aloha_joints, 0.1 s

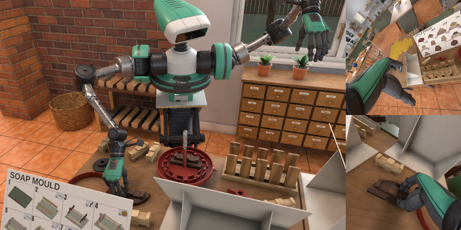R joints 105 54 -122 96 51 -41 88, 604 -257 832, 7 19 -98, 95 -31 1, 23, tips 15 26 124, 24 64 125, 6 64 125, -10 41 63, -21 39 57. L joints 18 117 27 87 114 -89 10, 412 431 1306, 0 0 -100, -100 0 0, 96, tips 15 12 123, 21 -106 124, 4 -106 125, -13 -107 122, -28 -104 102. Torso joints 233. Base. Camera 1321 -72 1598, -86 2 -51, 3 100 -2
[0.313, 2.042, 0.479, 1.526, 1.989, -1.552, 0.168, 1.00, 0.015, 0.012, 0.123, 0.021, -0.106, 0.124, 0.004, -0.106, 0.125, -0.013, -0.107, 0.122, -0.028, -0.104, 0.102, 1.841, 0.943, -2.125, 1.674, 0.892, -0.724, 1.540, 0.24, 0.015, 0.026, 0.124, 0.024, 0.064, 0.125, 0.006, 0.064, 0.125, -0.010, 0.041, 0.063, -0.021, 0.039, 0.057, 0.233, 0.000, 0.000, 0.000]

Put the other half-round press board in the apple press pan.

[0.312, 2.044, 0.479, 1.525, 1.990, -1.551, 0.168, 1.00, 0.015, 0.012, 0.123, 0.021, -0.106, 0.124, 0.004, -0.106, 0.125, -0.013, -0.107, 0.122, -0.028, -0.104, 0.102, 1.840, 0.943, -2.126, 1.670, 0.897, -0.721, 1.536, 0.08, 0.017, 0.046, 0.118, 0.022, 0.053, 0.122, 0.005, 0.054, 0.122, -0.010, 0.041, 0.061, -0.020, 0.040, 0.055, 0.233, 0.000, 0.000, 0.000]
